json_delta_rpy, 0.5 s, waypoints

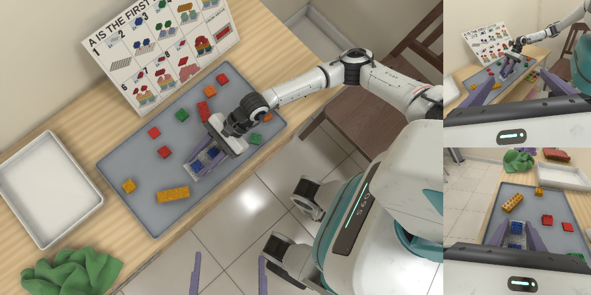R 508 52 38, 28 75 -61, 94 -35 0, 46. L 303 221 243, 41 -82 -41, -89 -46 2, 128. Camera 357 168 1029, 11 -20 -97, -86 -50 0

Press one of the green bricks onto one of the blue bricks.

{"right": {"position": {"x": -30.3, "y": -47.9, "z": 31.9}, "rotation": {"roll": -1.6, "pitch": 0.2, "yaw": 10.0}, "grip": 0.34}, "left": {"position": {"x": 0.0, "y": 0.0, "z": -0.1}}}
